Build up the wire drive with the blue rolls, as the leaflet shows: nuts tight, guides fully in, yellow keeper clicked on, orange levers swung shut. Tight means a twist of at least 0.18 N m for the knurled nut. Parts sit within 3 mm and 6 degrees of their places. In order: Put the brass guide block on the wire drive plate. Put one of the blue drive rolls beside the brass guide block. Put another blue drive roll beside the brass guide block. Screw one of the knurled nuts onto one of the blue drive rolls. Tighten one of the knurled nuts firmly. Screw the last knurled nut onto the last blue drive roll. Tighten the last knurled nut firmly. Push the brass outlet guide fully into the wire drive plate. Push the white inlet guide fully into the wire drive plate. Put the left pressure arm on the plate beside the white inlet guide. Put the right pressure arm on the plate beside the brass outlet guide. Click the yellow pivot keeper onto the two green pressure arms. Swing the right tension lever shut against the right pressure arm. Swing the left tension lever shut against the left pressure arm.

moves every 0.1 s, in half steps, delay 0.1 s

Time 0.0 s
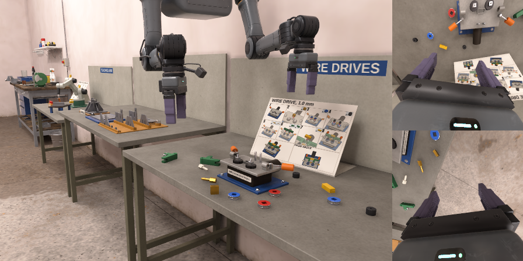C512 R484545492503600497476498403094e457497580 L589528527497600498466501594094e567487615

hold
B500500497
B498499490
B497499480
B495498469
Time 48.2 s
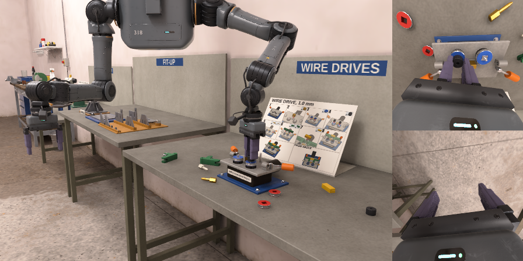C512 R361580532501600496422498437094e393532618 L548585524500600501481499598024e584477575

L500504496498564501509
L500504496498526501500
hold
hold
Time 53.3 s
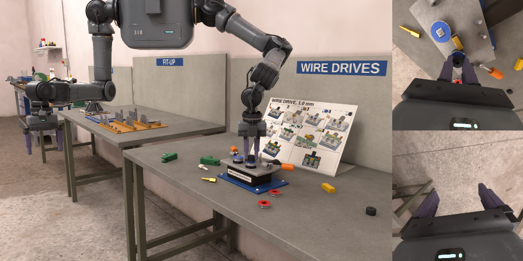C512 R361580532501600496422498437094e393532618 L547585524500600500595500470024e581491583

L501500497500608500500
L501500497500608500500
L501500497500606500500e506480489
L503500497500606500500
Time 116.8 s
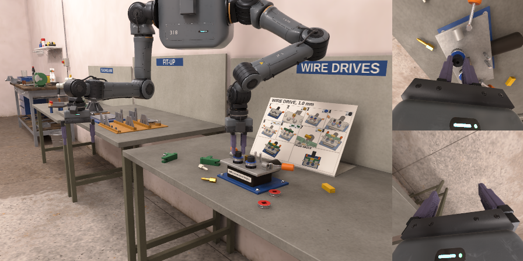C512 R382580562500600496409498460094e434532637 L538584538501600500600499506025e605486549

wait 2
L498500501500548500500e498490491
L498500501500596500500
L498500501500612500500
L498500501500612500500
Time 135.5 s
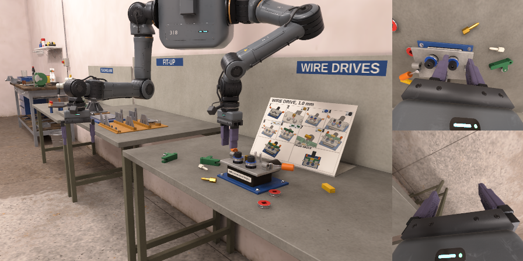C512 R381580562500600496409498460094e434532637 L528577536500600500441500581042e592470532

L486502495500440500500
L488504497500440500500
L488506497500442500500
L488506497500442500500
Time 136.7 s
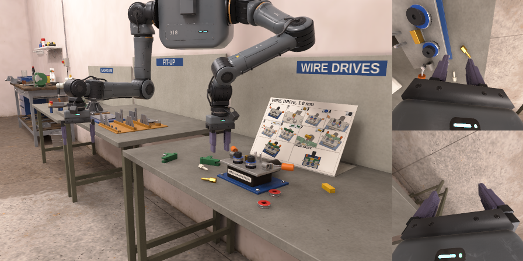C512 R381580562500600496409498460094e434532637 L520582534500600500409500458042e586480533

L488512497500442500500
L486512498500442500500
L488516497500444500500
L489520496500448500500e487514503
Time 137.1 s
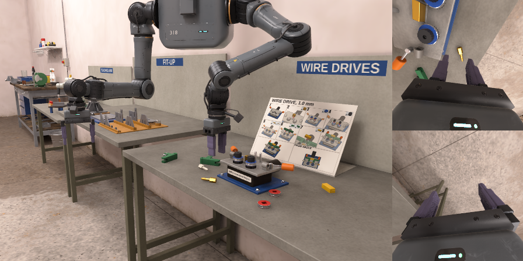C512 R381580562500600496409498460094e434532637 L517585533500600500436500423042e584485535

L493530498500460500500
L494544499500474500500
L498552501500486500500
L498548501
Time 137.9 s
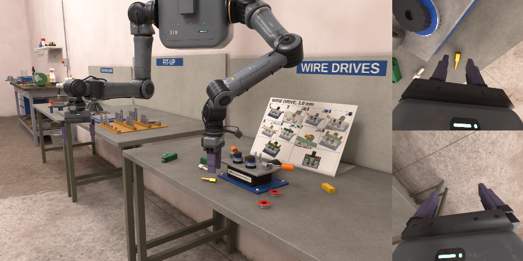C512 R381580562500600496409498460094e434532637 L515600533500600500460500408042e579492538

L500504500
L500502500
hold
hold
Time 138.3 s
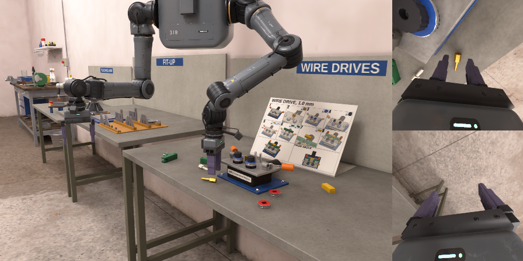C512 R381580562500600496409498460094e434532637 L515601533500600500460500408042e579493538

L502506499500500500492
L502514499500498500500
L502522499
L500526497499496498500
L500526500
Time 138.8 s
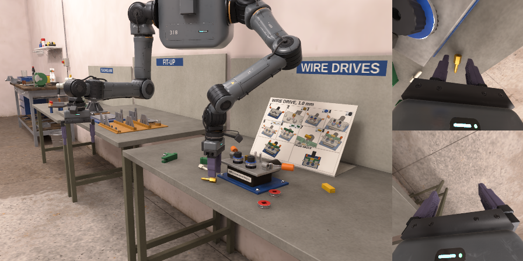C512 R381580562500600496409498460094e434532637 L516605532500600500461500408034e578495539

L500526500
L502520499
L500512500
L500506500
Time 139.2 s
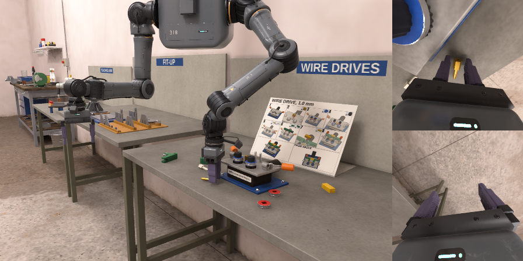C512 R381580562500600496409498460094e434532637 L516610532501600500462500407034e576497540

hold
hold
L500500500500500500466
hold
hold
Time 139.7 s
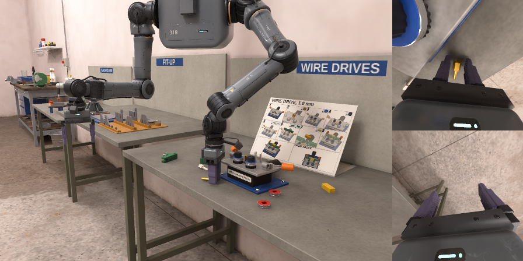C512 R381580562500600496409498460094e434532637 L516610532501600500462500407034e576497540

hold
hold
hold
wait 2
L500486500
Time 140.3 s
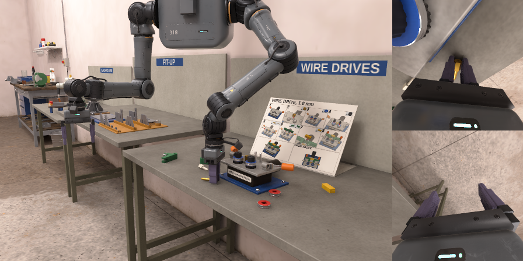C512 R381580562500600496409498460094e434532637 L516610532501600500462500407019e576497540

L500470500
L505450494497502502500
L516434488492504503500e540460487
L533424477482510503500
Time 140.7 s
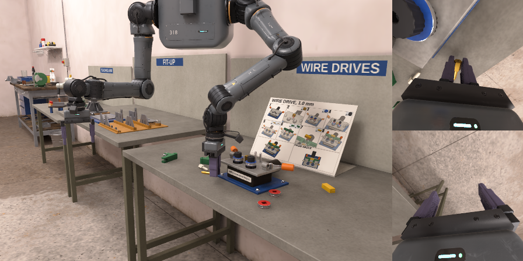C512 R381580562500600496409498460094e434532637 L517600531499600497461496408019e582491538

L549422465474516505500
L567426456468520505500
L579432449467524500500
L587444445474526495500
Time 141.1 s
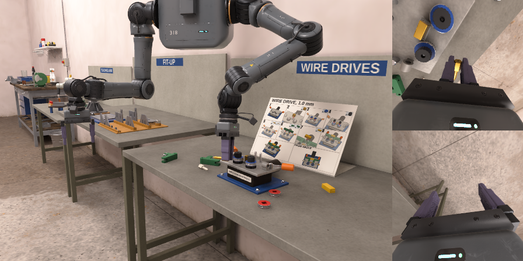C512 R382580562500600496409498460094e434532637 L531583522494597475448476418019e602479542

L591456444484526489500
L596472448497526487500
L598486450511526484500e533458517
L594506452525526486500e513468500
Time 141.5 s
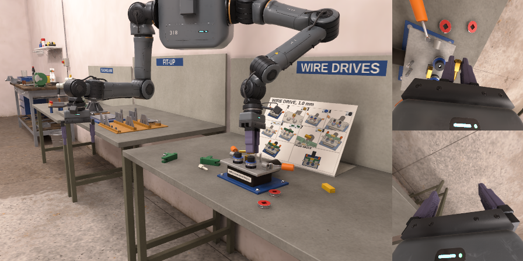C512 R382580562500600496409498460094e434532637 L552577510498596473430479432019e614468548

L585520459534526491500
L569532472534520494500
L548540480528514496500
L527544489516508498500
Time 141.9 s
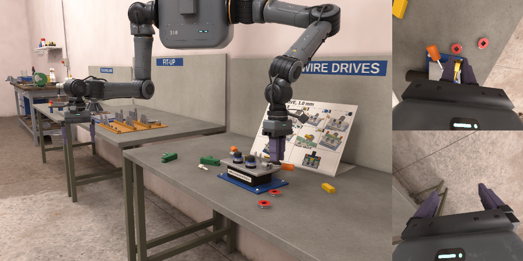C512 R382580562500600496409498460094e434532637 L567583503500600496419498441019e611468544

L512540496507504499500
L504528499
L500518500
L500510500
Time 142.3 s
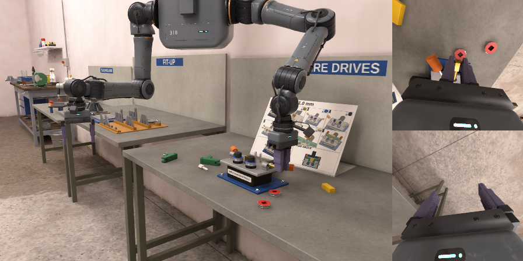C512 R381580562500600496409498460094e434532637 L569590502500600500418500443019e607471543

hold
L500502500
L500502500
hold
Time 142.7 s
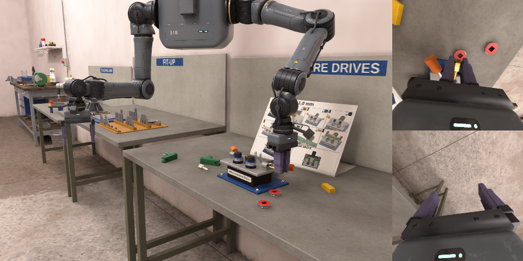C512 R381580562500600496409498460094e434532637 L569591502500600499418500443019e607472543

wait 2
L498498504
L496498508
L496500508
L493500508
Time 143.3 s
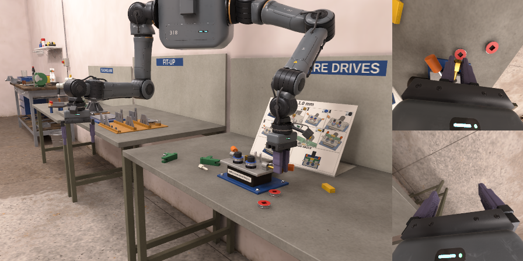C512 R381580562500600496409498460094e434532637 L568591504500600499418500443019e607472543

L493500508
L495500509
L495500509
L493498508
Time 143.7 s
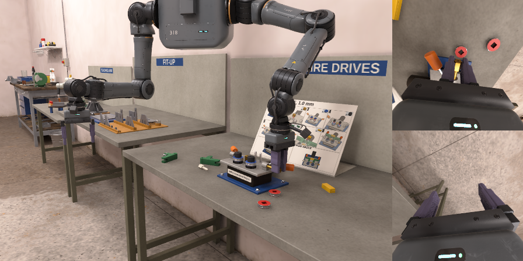C512 R381580562500600496409498460094e434532637 L567591505500600499418500443019e608472543

L493498508
L493500508
L493500511
L493500511
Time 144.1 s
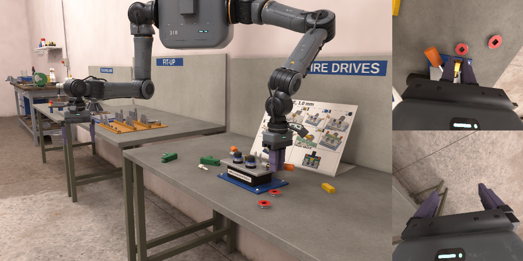C512 R381580562500600496409498460094e434532637 L566591507500600499418500443019e608472544

L493500508
L493500508
L493498508
L495500509
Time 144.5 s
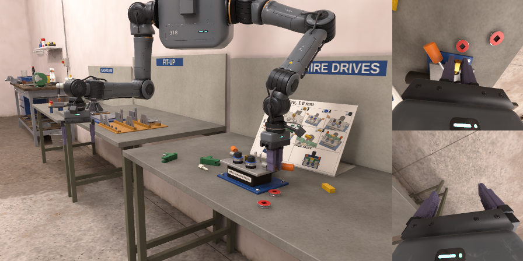C512 R381580562500600496409498460094e434532637 L564591509500600499418500443019e608472544

L495500509
L493500508
hold
L497500502
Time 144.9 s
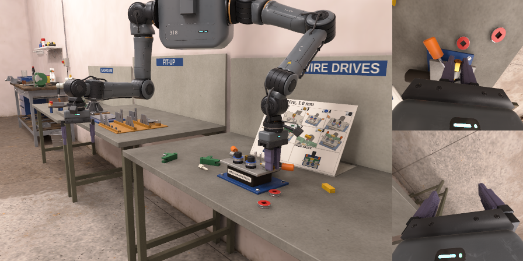C512 R382580562500600496409498460094e434532637 L563591511500600499418500443019e608472544

hold
hold
L497500502500500500515
L497500502500500500508
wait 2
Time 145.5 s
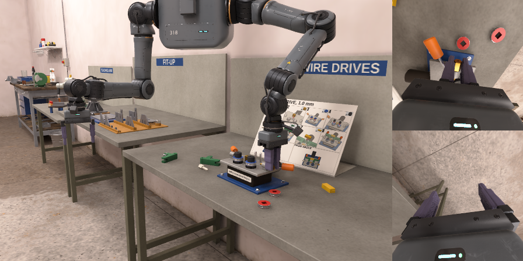C512 R382580562500600496409498460094e434532637 L563591511500600499418500443028e608472544

hold
hold
L500492500
L501480502
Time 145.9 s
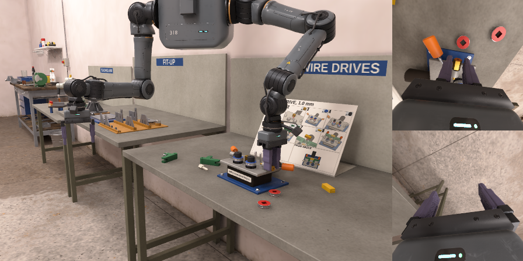C512 R381580562500600496409498460094e434532637 L563591511500600499418500443027e609472544

L493466508496500501500
L476454518488500501500
L458454537481502502515e524478514
L439462555472502504500
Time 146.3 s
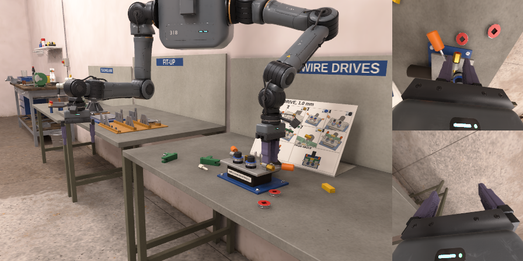C512 R382580562500600496409498460094e434532637 L559582514500600493418496443027e613468547

L423474570471502505500
L417484579475502507500
L413494580483504511500
L414506582493504511500
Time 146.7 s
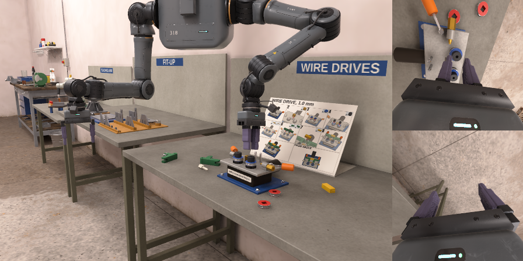C512 R381580562500600496409498460094e434532637 L542577530495596473418481447041e613472548

L415518586502504509500e449548476
L415526586509504508500e436552473
L418534584515504503500e424560473
L424544584519504498500e407570478
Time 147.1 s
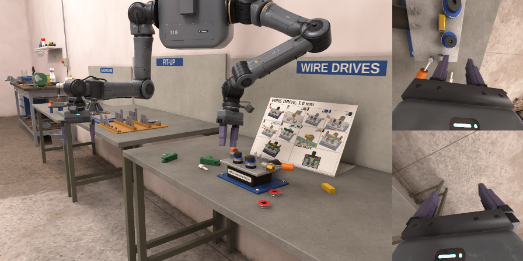C512 R381580562500600496409498460094e434532637 L524581549488596477417477448042e599484543

L425552583521502494500e394572484
L431558581523502487500
L441554571522502486500
L453546554517502487500
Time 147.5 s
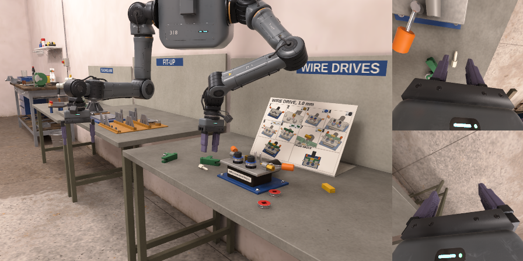C512 R381580562500600496409498460094e434532637 L508593567494600492415491448042e575500542

L473534534511502491500
L488524517506500495500
L498516504
L500508500
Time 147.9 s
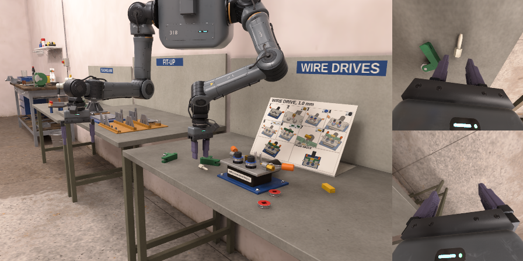C512 R381580562500600496409498460094e434532637 L503600574500600500415500448042e567505544

L500504500
hold
hold
hold
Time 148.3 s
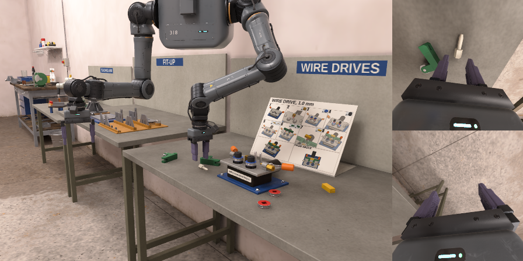C512 R381580562500600496409498460094e434532637 L503601574500600500415500448042e567505544

L502506499500500500492
L502512499
L503520498
L502526496
L500528497
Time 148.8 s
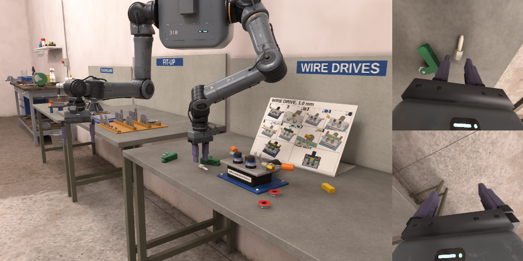C512 R381580562500600496409498460094e434532637 L503605573500600500415500448034e567506545

L500524500500500503500
L500518500
L503514500
hold
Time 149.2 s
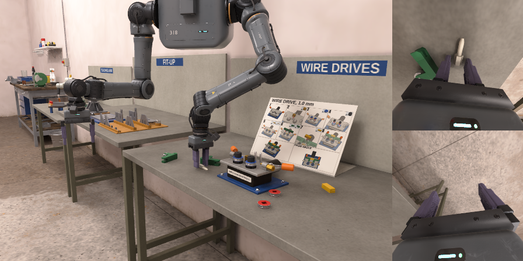C512 R382580562500600496409498460094e434532637 L503610573499600500415499448034e567507546

hold
hold
L499500498500500500466
hold
hold
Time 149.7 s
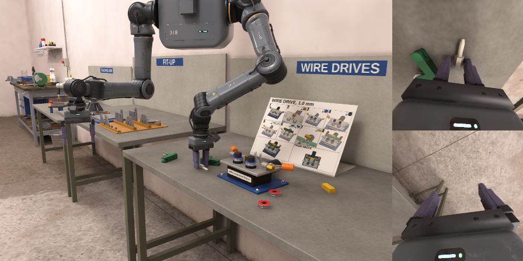C512 R381580562500600496409498460094e434532637 L503610573499600500415499448034e567507546

hold
hold
hold
hold
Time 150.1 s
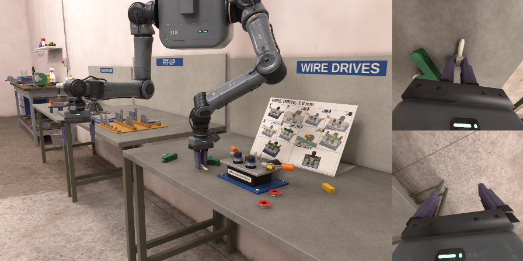C512 R381580562500600496409498460094e434532637 L503610573499600500415499448018e567507546

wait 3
L504488499
L510472497500498500500
L527454489
L548440483500496500500e548464480
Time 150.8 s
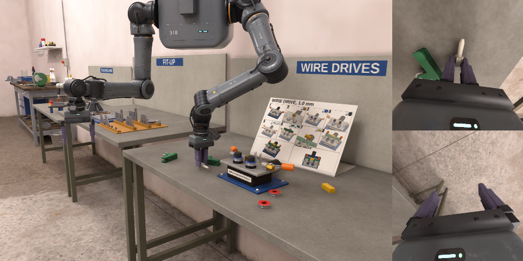C512 R381580562500600496409498460094e434532637 L505606573499600500415499447018e571504544

L567434476500494500500
L578438473500494500500
L566452477502496499500
L548470483502496499500
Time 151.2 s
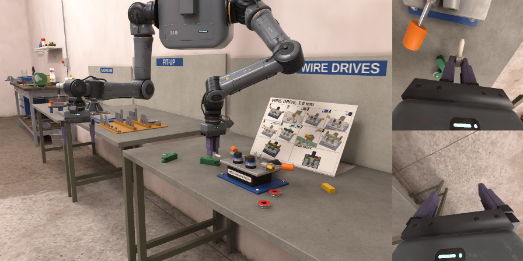C512 R382580562500600496409498460094e434532637 L520592567499600500417499444018e587494542

L527490492
L512504496
L502508499
L499506498
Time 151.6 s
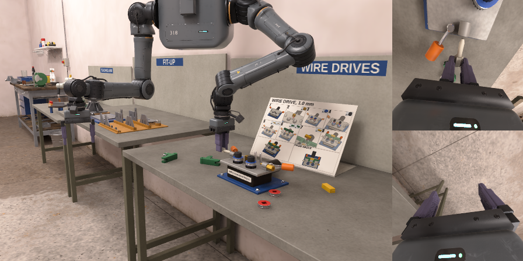C512 R381580562500600496409498460094e434532637 L525590566499600500418500443018e591492542

hold
hold
hold
L502500499
L505500496
